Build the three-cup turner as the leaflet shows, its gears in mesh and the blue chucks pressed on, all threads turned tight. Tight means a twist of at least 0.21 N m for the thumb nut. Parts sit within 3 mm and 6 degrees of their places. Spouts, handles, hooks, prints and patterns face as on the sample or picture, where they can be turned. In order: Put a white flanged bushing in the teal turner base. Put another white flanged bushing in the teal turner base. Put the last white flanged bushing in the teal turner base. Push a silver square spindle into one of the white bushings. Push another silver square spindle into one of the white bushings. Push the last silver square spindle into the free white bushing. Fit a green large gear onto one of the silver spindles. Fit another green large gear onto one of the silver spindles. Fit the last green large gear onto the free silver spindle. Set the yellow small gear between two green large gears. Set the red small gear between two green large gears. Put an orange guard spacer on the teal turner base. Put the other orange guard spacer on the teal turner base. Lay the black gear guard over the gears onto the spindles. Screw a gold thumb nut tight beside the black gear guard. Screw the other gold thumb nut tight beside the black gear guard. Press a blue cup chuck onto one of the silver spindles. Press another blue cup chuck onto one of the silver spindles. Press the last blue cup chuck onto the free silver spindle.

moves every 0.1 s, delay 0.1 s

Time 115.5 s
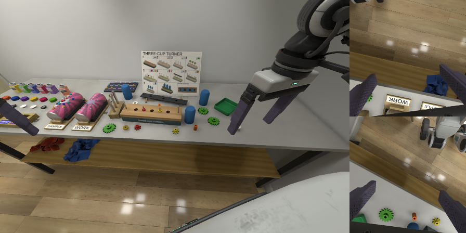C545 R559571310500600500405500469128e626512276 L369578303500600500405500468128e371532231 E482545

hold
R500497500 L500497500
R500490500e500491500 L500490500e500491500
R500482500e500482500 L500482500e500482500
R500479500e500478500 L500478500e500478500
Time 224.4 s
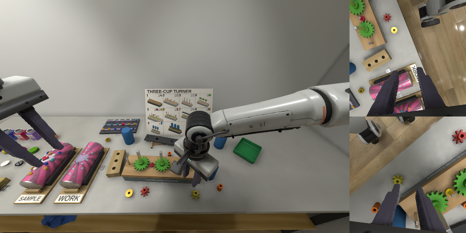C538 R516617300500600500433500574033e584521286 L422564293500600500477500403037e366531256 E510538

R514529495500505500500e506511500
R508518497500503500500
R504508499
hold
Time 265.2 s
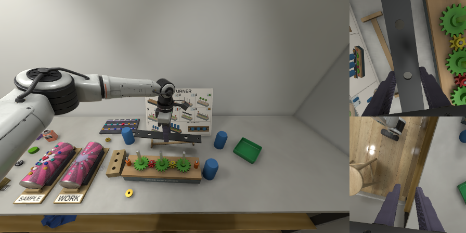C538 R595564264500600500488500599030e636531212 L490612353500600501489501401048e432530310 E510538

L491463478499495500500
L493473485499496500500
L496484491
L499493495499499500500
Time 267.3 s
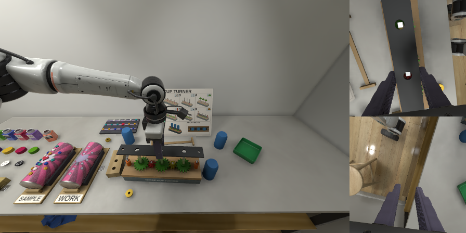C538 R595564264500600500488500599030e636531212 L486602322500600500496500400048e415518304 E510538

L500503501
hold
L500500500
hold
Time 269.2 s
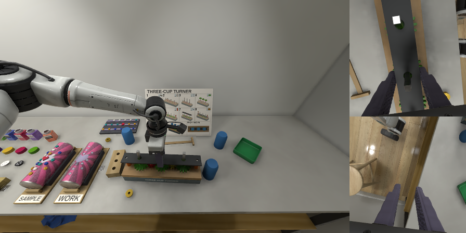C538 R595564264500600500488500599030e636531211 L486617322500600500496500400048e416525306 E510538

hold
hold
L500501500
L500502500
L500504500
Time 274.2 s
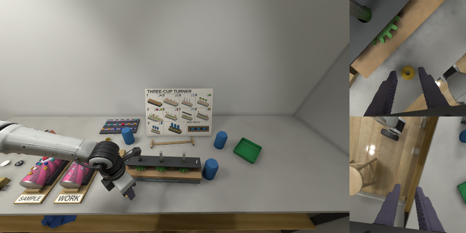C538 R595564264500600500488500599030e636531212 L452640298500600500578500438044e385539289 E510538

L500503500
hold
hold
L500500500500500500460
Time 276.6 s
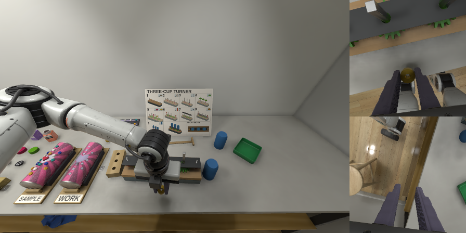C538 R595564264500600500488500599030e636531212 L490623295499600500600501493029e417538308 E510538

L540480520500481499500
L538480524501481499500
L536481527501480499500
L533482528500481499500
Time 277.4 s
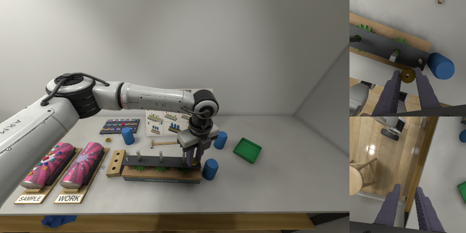C538 R595564264500600500488500599030e636531212 L520607315500600500589500545029e444533311 E510538

hold
L500500500501500500500
hold
hold
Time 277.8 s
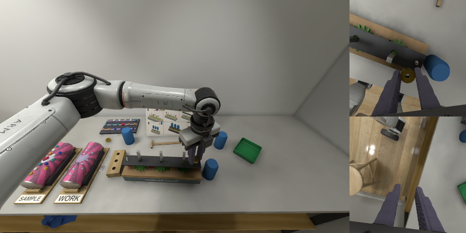C538 R595564264500600500488500599030e636531212 L521607316501600501588499547029e445532311 E510538

L503504503
L506508506
L509511509
L510513511
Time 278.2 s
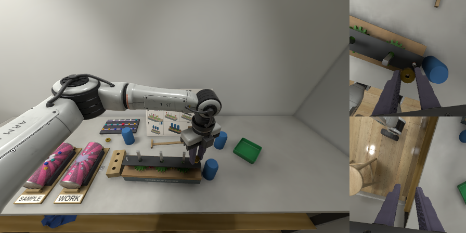C538 R595564264500600500488500599030e636531212 L522609318500600500589499546029e447533311 E510538

L507511508
L503508503
L501506500
L500506500
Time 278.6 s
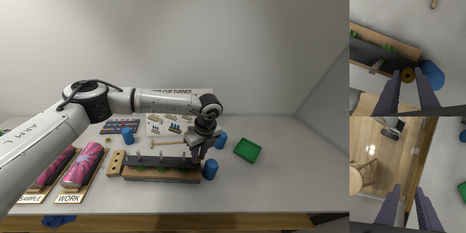C538 R595564264500600500488500599030e636531212 L525614321500600501589499547029e451536311 E510538

L500504500
L500503500
hold
hold
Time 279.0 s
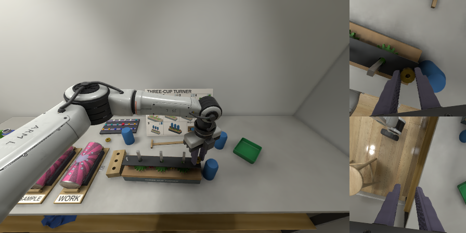C538 R595564264500600500488500599030e636531212 L525615321501600501589499547029e451537311 E510538

hold
L500500500
L500502500
L500504500
L499505500
L499504500
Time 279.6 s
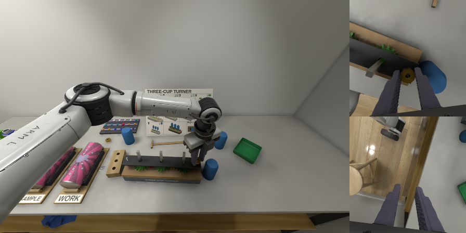C538 R595564264500600500488500599030e636531212 L525617321501600501589499547029e451538311 E510538

L500502500499500501500
hold
hold
L500501500500523500500
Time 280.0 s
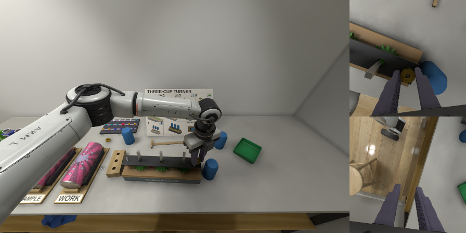C538 R595564264500600500488500599030e636531212 L525617321500600500589500546029e451538311 E510538

L500501500500545500500
L500501500500553501500
L500501500500554501500
L500501500500553500500
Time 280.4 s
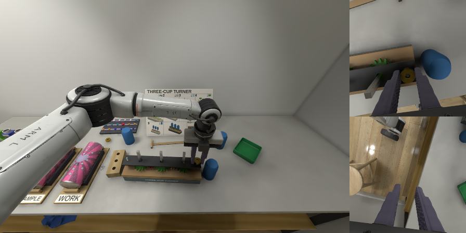C538 R595564264500600500488500599030e636531212 L525617321500600500599500483029e451539311 E510538

L500501500500553500500
L500501500500554501500
L500501500500553501500
L500501500500553500500e501499500
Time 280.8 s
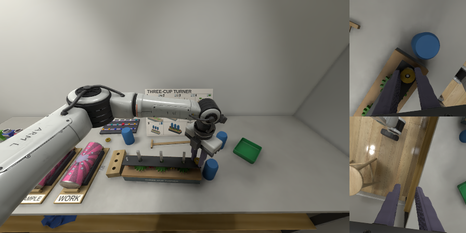C538 R595564264500600500488500599030e636531212 L525617321500600500555500417029e451540311 E510538

L500501500500554500500
L500501500500554501500
L500501500500553500500
L500501499500553500500
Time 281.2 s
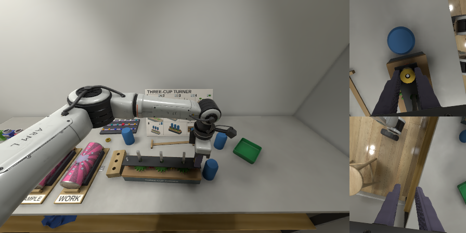C538 R595564264500600500488500599030e636531212 L525618321500600500477500403029e451540311 E510538

L500501499500553500500
L500501499500554500500
L500501499500554500500
L500501499500553500500
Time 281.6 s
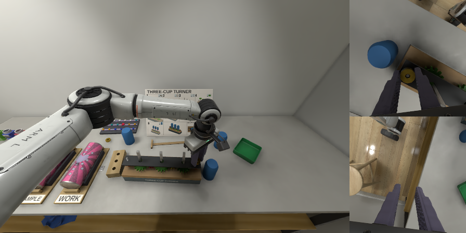C538 R595564264500600500488500599030e636531212 L525618321500600500413500451029e451540311 E510538

L500501499500553500500
L500501499500554500500
L500501499500554500500
L500502499500553500500
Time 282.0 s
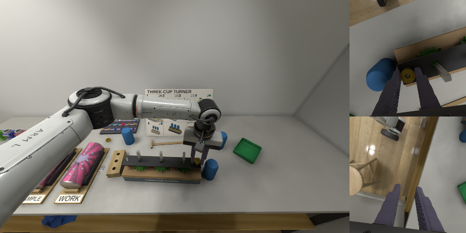C538 R595564264500600500488500599030e636531212 L525618321500600500405500530029e451541311 E510538

L500502499500553500500
L500502499500554500500
L500502499500550501510
L500502499500531500508
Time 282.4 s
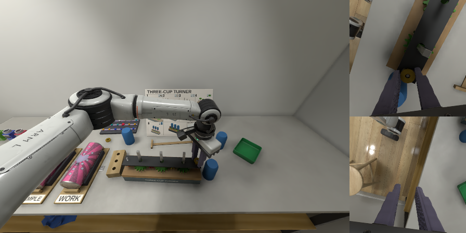C538 R595564264500600500488500599030e636531212 L525618321500600500456500590029e451541311 E510538

hold
L499501500
L499499501500496501500
L500499501500477500500
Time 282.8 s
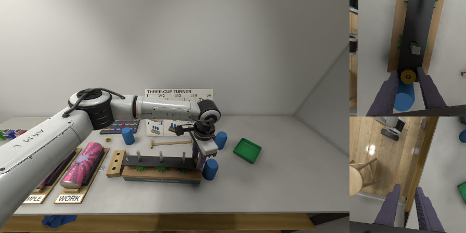C538 R595564264500600500488500599030e636531212 L525618321500600500472500596037e451541311 E510538

L501500500500457500500
L500500500500448500500
L500500500500447500500
L500500500500447500500e501495501
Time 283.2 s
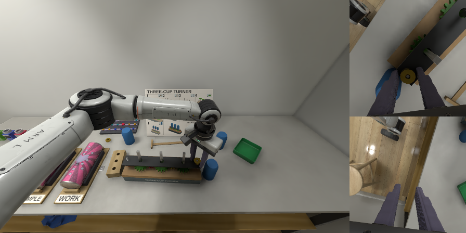C538 R595564264500600500488500599030e636531212 L525618321500600500420500560037e451541311 E510538

L500500500500446500500
L500500500500446500500
L500500499500447500500
L500500500500447500500
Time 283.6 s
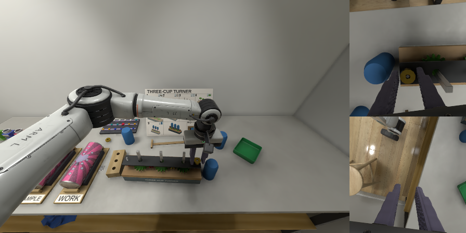C538 R595564264500600500488500599030e636531212 L525618321500600500402500482037e451540311 E510538

L500500500500446500500
L500500500500446500500
L500500500501447500500
L500500500501447500500
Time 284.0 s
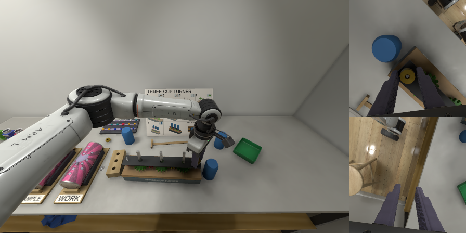C538 R595564264500600500488500599030e636531212 L525618321500600500446500416037e451539311 E510538

L500500500500447499500
L500500500500446499500
L500500500500446500500
L500500500500447500500
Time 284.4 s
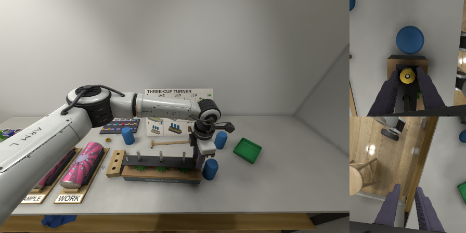C538 R595564264500600500488500599030e636531212 L525618321500600500525500403037e451539311 E510538

L500500500500447500500
L500500500500447500500
L500500500500446500500
L500500500500446500500
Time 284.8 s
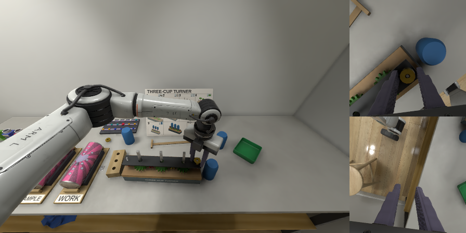C538 R595564264500600500488500599030e636531212 L525618321500600500588500452037e451539311 E510538

L500500500500447500500
L500500500500447500500
L500500500500447500500
L500500500500447500500e502496500
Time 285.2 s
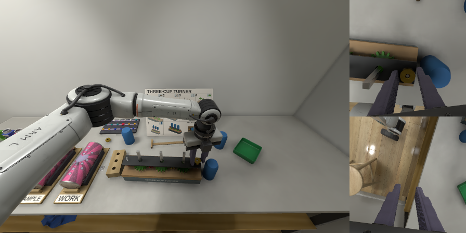C538 R595564264500600500488500599030e636531212 L525618321500600500595500532037e451539311 E510538

L500500500500450500463
L500500501500469500500
hold
L500500500500498500500
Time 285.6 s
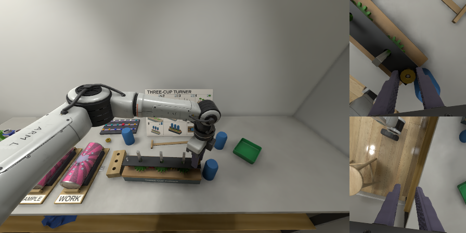C538 R595565264500600500488500599030e636532212 L525619321500600500562500578028e451539311 E510538

hold
hold
L500500500500504500500
L500500500500523500500
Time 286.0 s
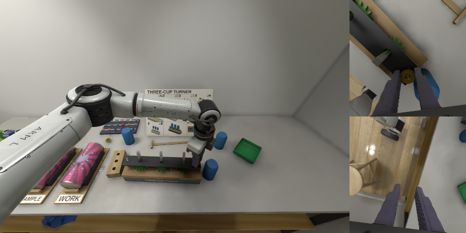C538 R595565264500600500488500599030e636532212 L525619321500600500562500579028e451539311 E510538

L500500500500544500500
L500500500500552500500
L500500500500553500500
L500500500500554500500
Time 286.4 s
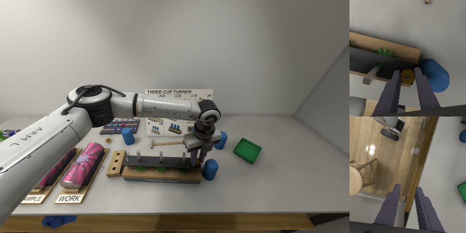C538 R595565264500600500488500599030e636532212 L525619321500600500597500525028e451539311 E510538

L500500500500554500500
L500500500500553500500
L500500499500553500500
L500500499500554500500
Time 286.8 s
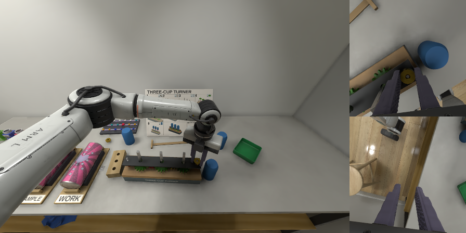C538 R595565264500600500488500599030e636532212 L525619321500600500584500446027e451540311 E510538

L500500499500554500500
L500500499500553500500
L500500500500553500500
L500500500500554500500
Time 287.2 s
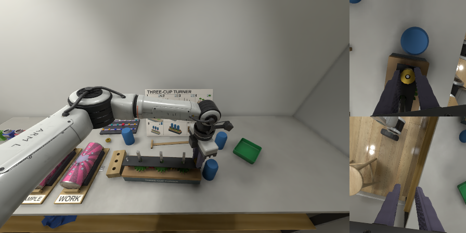C538 R595565264500600500488500599030e636532212 L525619321500600500518500402027e451540311 E510538

L500500500500554500500
L500500500500553500500
L500500500500553500500
L500500500500554500500
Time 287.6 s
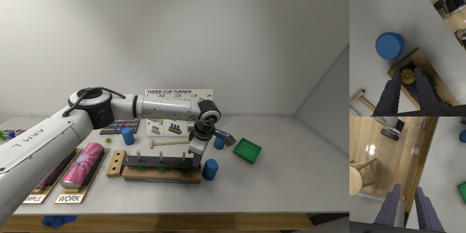C538 R595565264500600500488500599030e636532212 L525619321500600500441500420027e451541311 E510538

L500500500500554500500
L500500500500553500500
L500500500500553500500
L500500500500554500500
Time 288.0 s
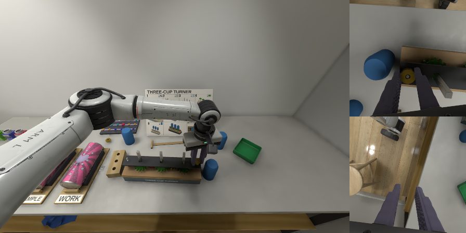C538 R595565264500600500488500599030e636532212 L525619321500600500401500489027e451541311 E510538

L500500500500554500500
L500500500500553500500
L500500500500553500500
L500500500500554500500
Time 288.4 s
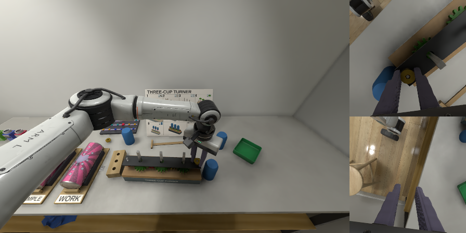C538 R595565264500600500488500599030e636532212 L525619321500600500424500565027e451542311 E510538

L500500500500550500500
L500500500500531500500
hold
hold
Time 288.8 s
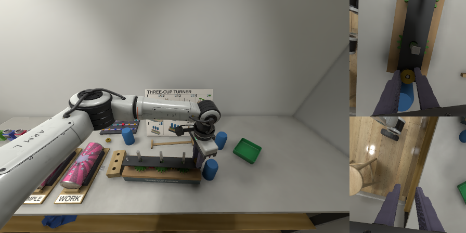C538 R595565264500600500488500599030e636532212 L525619321500600500473500596027e451542311 E510538

hold
L500500500500500500510
hold
hold
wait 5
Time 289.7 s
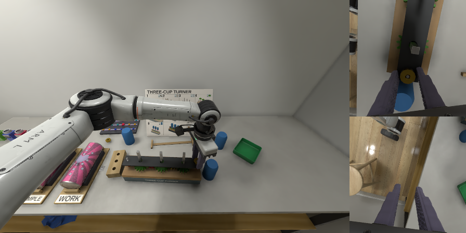C538 R595565264500600500488500599030e636532212 L525619321500600500473500596037e451542311 E510538

L500500500500488500500
L500500500500466500500
L500500500500451500500
L500500499500447500500
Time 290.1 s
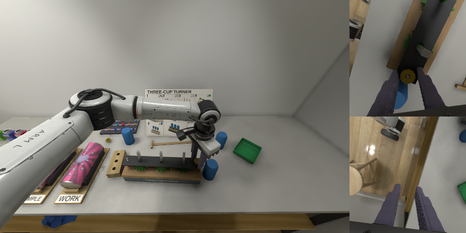C538 R595565264500600500488500599030e636532212 L525619321500600500442500581037e451542311 E510538

Re500501500 L500500500500447500500e501496500
L500500500500447500500
L500500500500446500500
L500500500500446500500
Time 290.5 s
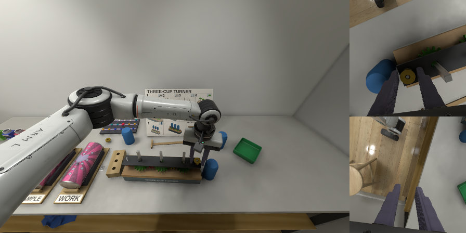C538 R595564264500600500488500599030e636531212 L525618321500600500401500513037e451540311 E510538

L500500500500447500500
L500500500500447500500
L500500500500446500500
L500500500500446500500
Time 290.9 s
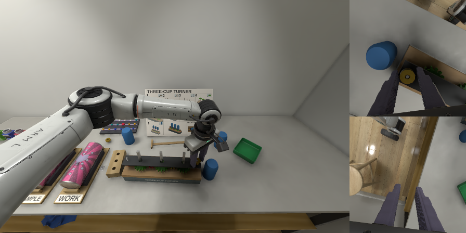C538 R595564264500600500488500599030e636531212 L525618321500600500423500436037e451540311 E510538

L500500500500447500500
L500500500501447500500
L500500500501447500500
L500500500500447499500
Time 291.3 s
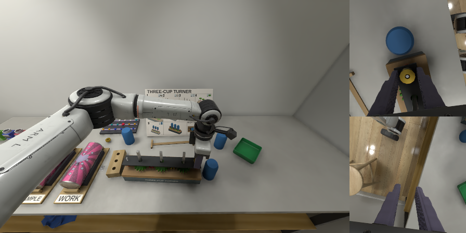C538 R595564264500600500488500599030e636531212 L525618321500600500494500400037e451540311 E510538

L500500500500446499500
L500500500500446500500
L501500500500447500500e502497501
L500500500500447500500
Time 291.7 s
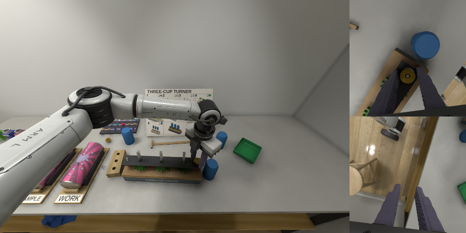C538 R595564264500600500488500599030e636531212 L525618321500600500569500428037e451540311 E510538

L500500500500447500500
L500500500500446500500
L500500500500446500500
L499500500500447500500
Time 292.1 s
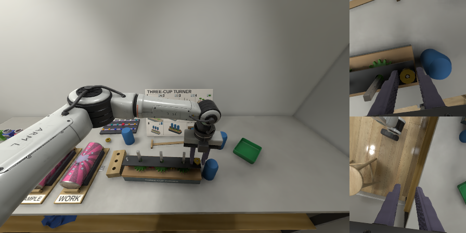C538 R595564264500600500488500599030e636531212 L525619321500600500600500502037e451540311 E510538

L499500500500447500500
L500500500500447500500
L500500500500459500463
L500500500500480500500
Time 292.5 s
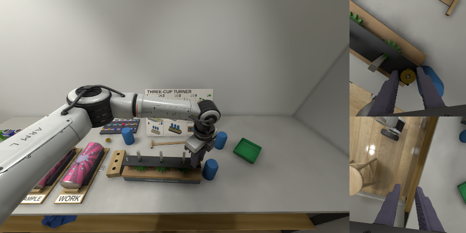C538 R595564264500600500488500599030e636531212 L525619321500600500569500572037e451539311 E510538

hold
hold
hold
hold
L500500500500513501500
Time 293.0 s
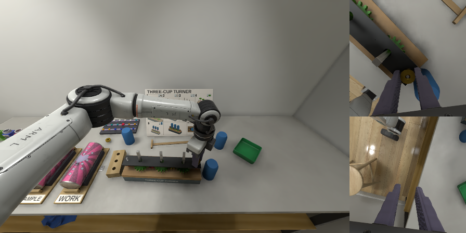C538 R595564264500600500488500599030e636531212 L525619321501600500562499579028e451539311 E510538

L500500500500534501500
L500500500500548500500
L500500499500553500500
L500500499500554501500
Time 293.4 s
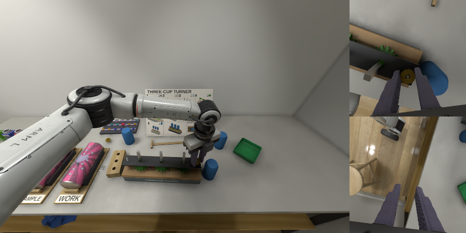C538 R595564264500600500488500599030e636531212 L525619321500600500594500535028e451540311 E510538

L500500499500554501500
L500500500500553500500
L500500500499553500500
L500500500500554501500
